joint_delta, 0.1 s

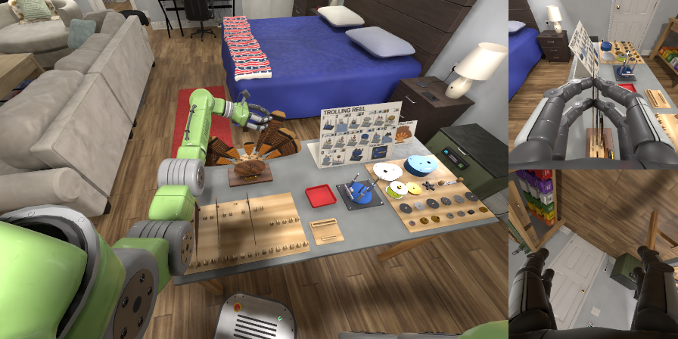R joints 80 -5 59 73 147 106 14, 180 -760 276, 11 -63 -77, 63 64 -44, 126, tips 18 -74 147, 18 74 147, -18 74 147, -18 -74 147. L joints 11 36 40 23 96 -102 43, 734 96 316, 34 -85 -41, -93 -36 -2, 0, tips 19 7 146, 18 -7 146, -18 -6 146, -18 7 146. Torso joints 819. Base. Head 12 52. Camera 107 14 803, 60 13 -79, 21 -98 0

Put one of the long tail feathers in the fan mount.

R501500500500501500499500t500500500i500500500m500500500r500500500 L507492511502508488507500t500501500i500500500m500500500r500501500 E500500
